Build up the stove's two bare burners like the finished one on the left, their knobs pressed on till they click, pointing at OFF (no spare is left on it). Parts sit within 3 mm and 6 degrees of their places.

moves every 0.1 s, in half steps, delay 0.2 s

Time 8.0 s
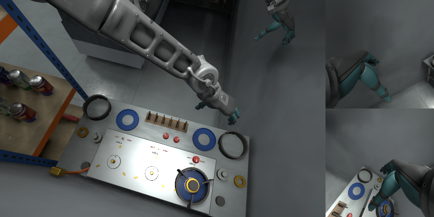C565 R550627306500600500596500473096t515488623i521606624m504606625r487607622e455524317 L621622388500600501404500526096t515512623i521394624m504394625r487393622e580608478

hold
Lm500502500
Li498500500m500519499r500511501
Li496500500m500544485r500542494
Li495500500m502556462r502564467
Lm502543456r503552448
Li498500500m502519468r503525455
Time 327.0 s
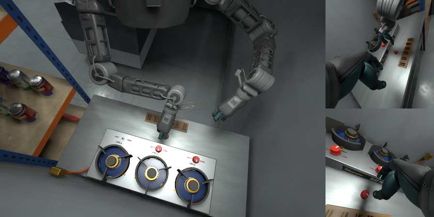C565 R513697309500600499457500410044t515518624i524576625m507577625r490540566e438654364 L574669322508600499581495559036t515478624i524428626m507428626r490460566e626632416

R500560500
R500542500
R500528500
R500514500
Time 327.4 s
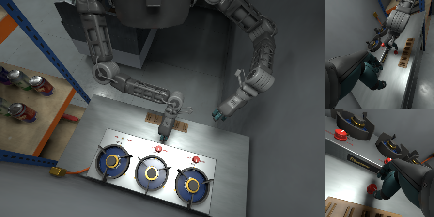C565 R514713310500600500458500409044t515518624i524576625m507577625r490540566e440657367 L574670322508600499581495559036t515478624i524428626m507428626r490460566e626632416

hold
hold
hold
R500504500t500505500i500495500m500495500
R500512500
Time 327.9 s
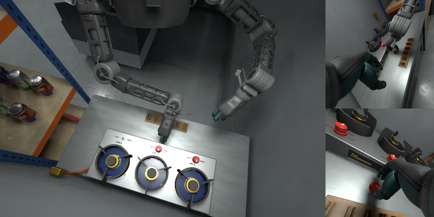C565 R514716310500600500458500409044t515518624i524576625m507577625r490540566e440657368 L573670322508600498581495559036t515478624i524428626m507428626r490460566e626632416

R500520500t500505500i500495500
R500524500t500504500i500495500m500495500
R500522500502498502500t500503500i500495500m500495500
R500516500t500503500i500495500m500495500
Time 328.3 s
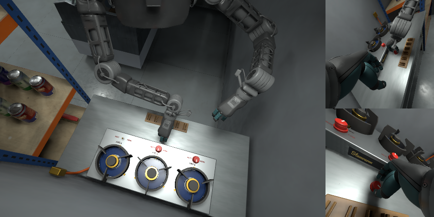C565 R514719310500600500458500409034t515523624i524571625m507572625r490540566e441658369 L574670322508600499581495559036t515478624i524428626m507428626r490460566e626632416

R500508500500500500500t500504500i500495500m500495500
R500504500t500504500i500495500m500495500
Rt500499500i500499500m500498500
Rt501505499i499498499m500499499
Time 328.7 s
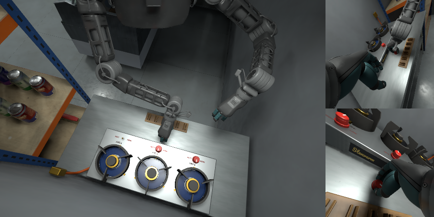C565 R514722310499600500459500409025t515525624i524566626m507566625r490540566e442658370 L574669322508600498581495559036t515478624i524428626m507428626r490460566e626632416

Rt501511497i499496498m500497498r500500497
Rt502516496i499494498m499495498
Rr500500497
Ri499493499m500494498r500500497
Rt501513497r500500497
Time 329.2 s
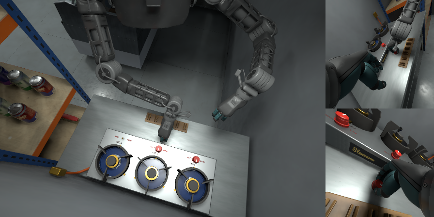C565 R514723310499600501459500409023t515527624i524565625m506565625r490540564e442658370 L574670322508600499581495559036t515478624i524428626m507428626r490460566e626632416

Rt501512497
R500498500i499493498r500500497
R500488500
R500474500
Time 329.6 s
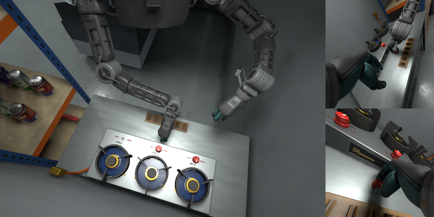C565 R514722310499600500459500409022t515527624i524565626m507565625r490540560e442658370 L573670322508600498581495559036t515478624i524428626m507428626r490460566e626632416

R500452500r500501498
R500434500e485486483
R500424498
R500426498m499494498r500501499
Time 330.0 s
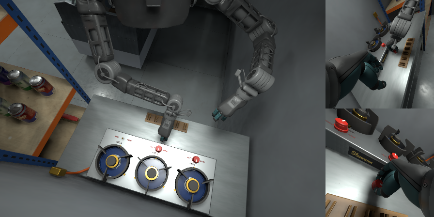C565 R514717310500600501459500409022t515527624i524564625m507565625r490541558e440658369 L574670322508600498581495559036t515478624i524428626m507428626r490460566e626632416

R500444500
R500466502
R500486500
hold
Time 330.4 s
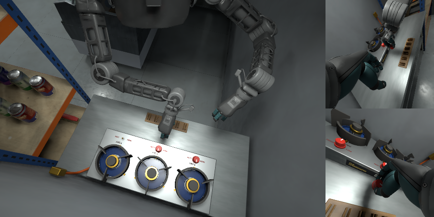C565 R514702310500600500459500409022t515527624i524564625m506565625r490542556e438655365 L574670322508600498581495559036t515478624i524428626m507428626r490460566e626632416

R500498500
hold
R500500500
R500502500500498500500
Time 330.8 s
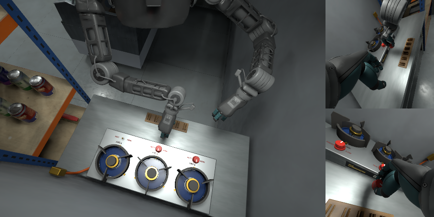C565 R514700310499600501459500409022t515527624i524564625m506565625r490542556e438654365 L574670322508600499581495559036t515478624i524428626m507428626r490460566e626632416

R498502502500494500500
R492502504500490500500
R488502505500484500500e475512511
R486502507500476500500e467520520
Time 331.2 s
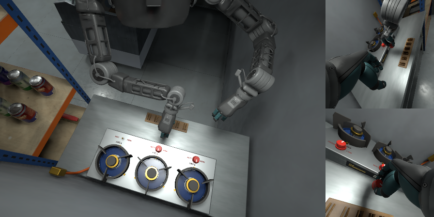C565 R514700310499600500461500408022t515527624i524564625m506565625r490542556e438655365 L574669322508600498581495559036t515478624i524428626m507428626r490460566e626632416

R484502507500470500500e461522524
R480500507500466500500e456522525
R478496507500464498500e454522529
R478496507500460498500e454520533
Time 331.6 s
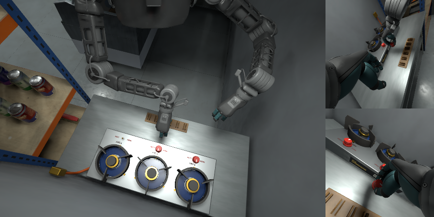C565 R510700312499600501480500402022t515527624i524564625m506565625r490542556e431658368 L574670322508600499581495559036t515478624i524428626m507428626r490460566e626632416

R478494505498458500500e458520536
R478492505498458500500e462520536
R476492503500456500500e466518536
R474490500500456500500e470516536
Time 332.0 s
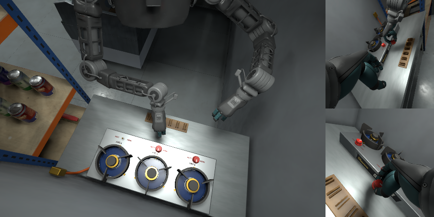C565 R506699313500600500510500401022t515527624i524564625m506565625r490542556e421662375 L573670322508600498581495559036t515478624i524428626m507428626r490460566e626632416

R474490498500456500500e476514535
R474490498500456500500e482514533
R476488497500456498500e488512529
R474488494500456500500e493510524
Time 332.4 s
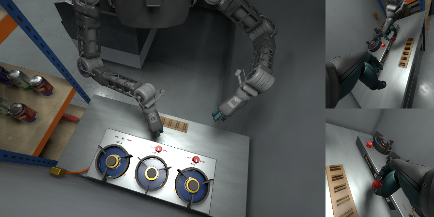C565 R500697313501600500542500409022t515527624i524564625m506565625r490542556e414666383 L573669322508600498581495559036t515478624i524428626m507428626r490460566e626632416

R474488494500458500500e499508518
R474488494500458500500e503506512
R472488492500458500500e508504506
R471488490500458500500t500512497i499493498r499501500e510504501
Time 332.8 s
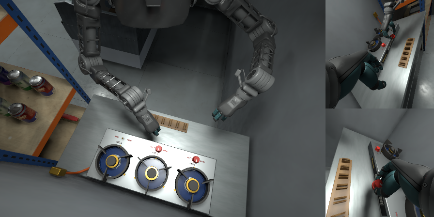C565 R495694312502600501569499427022t515527624i524564625m506565625r490542556e413668388 L573670322508600498581495559036t515478624i524428626m507428626r490460566e626632416

R469488488500458500500e512502495
R469488488500460500500e515498489
R469486486500460500500e517496485
R467486486500460500500e515492479
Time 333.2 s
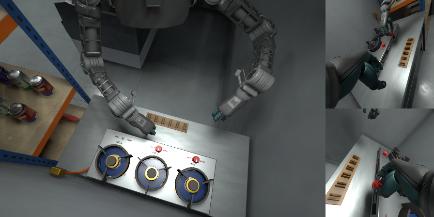C565 R489691310502600501588498453022t514527624i524564625m506565625r489543556e415669389 L573670322508600499581495559036t515478624i524428626m507428626r490460566e626633416

R467486486500462500500e513490475
R467486484500466500500e512488473
R469488484500470500500e510488473
R471488486500472500500e508486472
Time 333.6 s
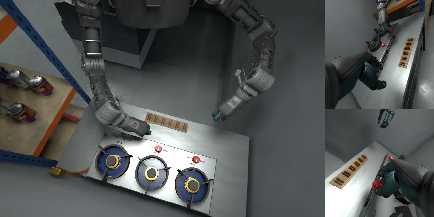C565 R482688307502600501598498480022t514527624i524564625m506565625r489543556e418668385 L573670322508600498581495559036t515478624i524428626m507428626r490460566e626632416

R475488488500476502500e506486474
R481490491500482502500e503488480
R484494493502488500500e501490484
R490498495502492500500e501494490
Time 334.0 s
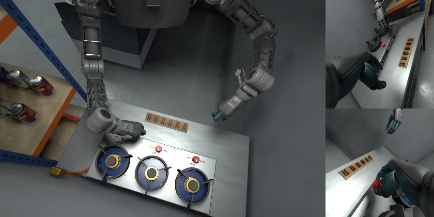C565 R475685304502600501600498499022t514527624i524564625m506565625r489543556e419665379 L573670322508600498581495559036t515478624i524428626m507428626r490460566e626632416

R496498498
hold
hold
hold
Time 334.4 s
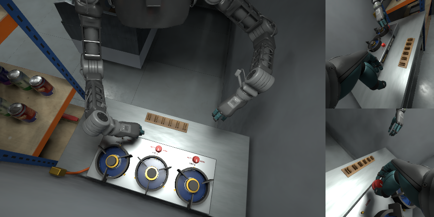C565 R474685303502600502600498504022t514527624i524564625m506565625r489543556e420663377 L574670322508600499581495559036t515478624i524428626m507428626r490460566e626632416

R492504500
R480510497
R462518496498502498500
R448526495t502512497i498492497
R442534495
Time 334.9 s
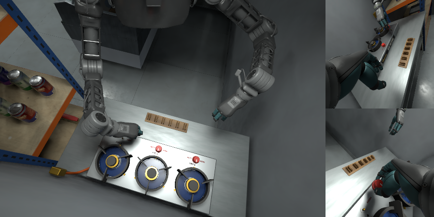C565 R471686302502600502600498504022t514527624i524564625m506565625r489543556e419664377 L574669322508600498581495559036t515478624i524428626m507428626r490460566e626632416

R446540493498500500500
R458538494
R474532496
R488522499
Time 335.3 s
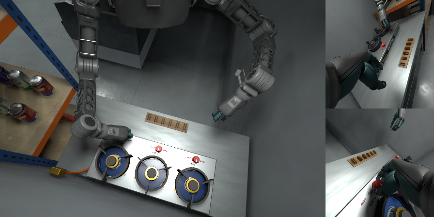C565 R459694301503600500600497503022t514527624i523564625m506565625r489543556e413664380 L573670322508600498581495559036t515478624i524428626m507428626r490460566e626632416

R496514500500500500500
R500508500
hold
hold
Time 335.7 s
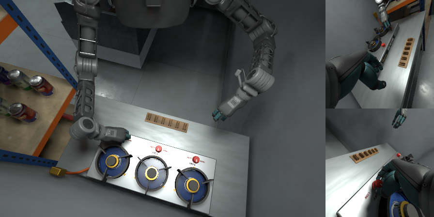C565 R457698301503600500600497503022t514527624i523564625m506565625r489543556e411664381 L574670322508600499581495559036t515478624i524428626m507428626r490460566e626632416

hold
R500502500500502496500
R500506498500508492500
R502506498500510492500
R504504500500506496500
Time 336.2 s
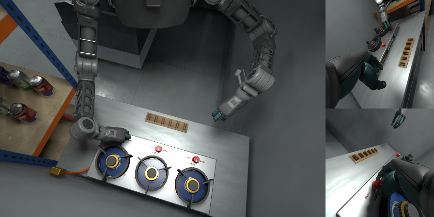C565 R457699301505600500600495502022t514527624i523564625m506565625r489543556e411665382 L574669322508600498581495559036t515478624i524428626m507428626r490460566e626632416

hold
hold
R502502502
R500502504
